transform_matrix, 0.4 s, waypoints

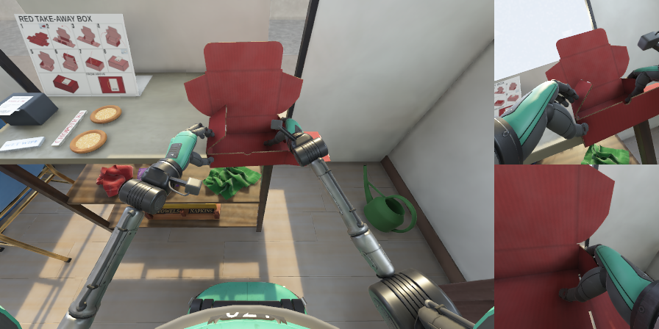R 611 -92 842, 45 47 -76, 87 -42 25, 75, tips 25 7 125, 20 99 125, 4 94 125, -12 90 122, -28 91 108. L 493 107 905, 58 -42 -70, -77 -2 -63, 56, tips 15 -13 124, 20 -84 126, 4 -83 125, -12 -80 122, -27 -83 109. Base. Head 0 45. Camera 133 0 1286, 62 0 -79, 0 -100 0
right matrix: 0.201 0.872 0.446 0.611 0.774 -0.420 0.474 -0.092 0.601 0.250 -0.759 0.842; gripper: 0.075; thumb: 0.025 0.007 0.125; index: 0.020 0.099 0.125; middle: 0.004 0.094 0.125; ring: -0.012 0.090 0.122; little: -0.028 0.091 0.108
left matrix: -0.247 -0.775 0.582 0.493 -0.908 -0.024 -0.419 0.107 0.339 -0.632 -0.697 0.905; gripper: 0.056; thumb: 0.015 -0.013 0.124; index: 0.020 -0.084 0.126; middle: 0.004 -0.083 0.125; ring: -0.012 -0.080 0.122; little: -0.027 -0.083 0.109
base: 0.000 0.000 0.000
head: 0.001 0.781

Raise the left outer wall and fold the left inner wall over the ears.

right matrix: 0.198 0.874 0.444 0.611 0.784 -0.413 0.463 -0.091 0.588 0.256 -0.767 0.830; gripper: 0.082; thumb: 0.015 -0.002 0.125; index: 0.021 0.095 0.126; little: -0.028 0.092 0.108
left matrix: -0.328 -0.829 0.453 0.497 -0.915 0.159 -0.371 0.100 0.236 -0.536 -0.811 0.895; gripper: 0.039; thumb: 0.015 -0.017 0.125; index: 0.021 -0.083 0.126; middle: 0.004 -0.084 0.125; ring: -0.012 -0.081 0.122
